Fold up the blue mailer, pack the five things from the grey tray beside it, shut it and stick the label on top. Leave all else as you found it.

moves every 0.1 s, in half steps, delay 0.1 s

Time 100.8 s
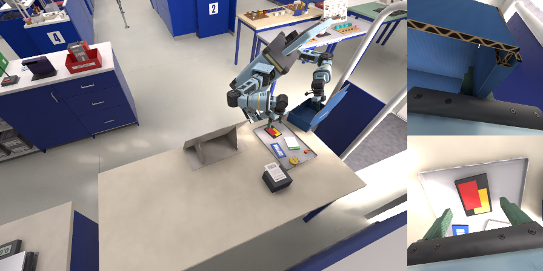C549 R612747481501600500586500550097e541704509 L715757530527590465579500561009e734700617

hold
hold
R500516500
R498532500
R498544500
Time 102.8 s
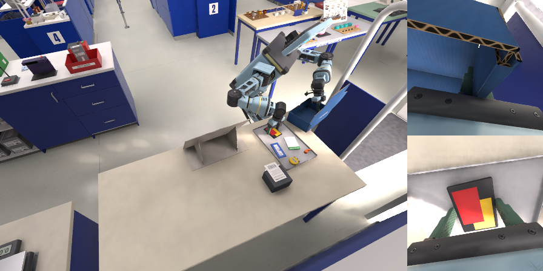C549 R612761481500600500586500550080e541703510 L715757530527590465579500561009e734700617

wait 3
R504474502
R508444506500498500500e506510494
R523418519
R544404532500496500500
R571418552500494502500
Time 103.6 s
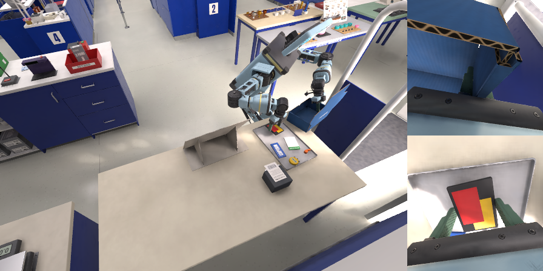C549 R615750483500600499586500551079e543704508 L715757530527590465579500561009e734700617

R592440565500494502500
R609462564500494500500
R621478556502494500500
R627494546502494500500
R630504537502494498500e634488453
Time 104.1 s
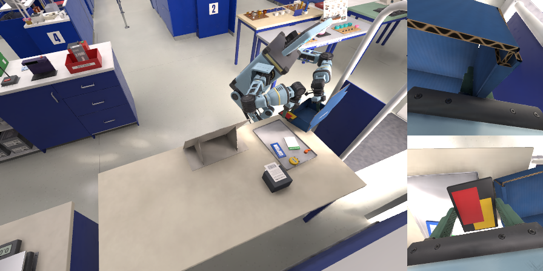C549 R640735498499600499583501556079e568702491 L715757530527590465579500561009e734700617

R626506532500492498500
R617504526500494498500
R591506521500496498500
R563504515500496498500
R530502506
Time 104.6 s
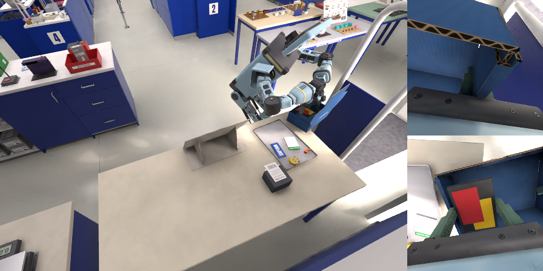C549 R672736507499600500580501560079e601700484 L715757530527590465579500561009e734700617

hold
R500500498
hold
R500504500
R500520500
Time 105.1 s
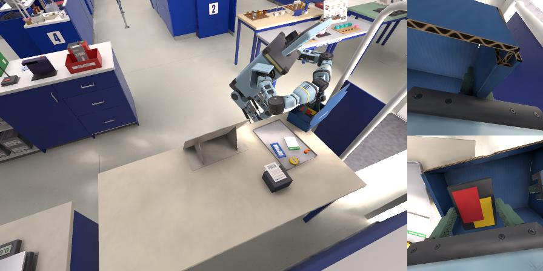C549 R676736508500600500579500561079e605700484 L715757530527590465579500561009e734700617

R500538500
R500558500
R498572500
R500576500
R500570500e492520500
